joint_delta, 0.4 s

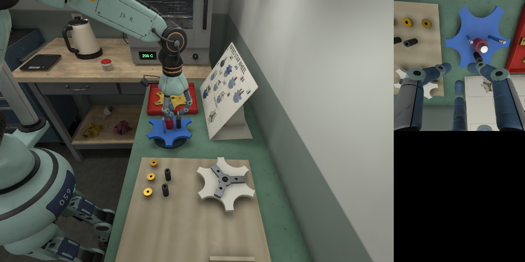R joints -24 24 93 -2 59 -38, 471 211 187, 0 0 -100, 45 89 0, 34, tips 0 -25 146, 21 13 147, -21 12 147. Torso joints 315. Base. Camera 539 -347 631, 2 72 -70, 100 0 3

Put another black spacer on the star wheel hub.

R618441602507457379501t500499500i500500500m500501500 B500500500
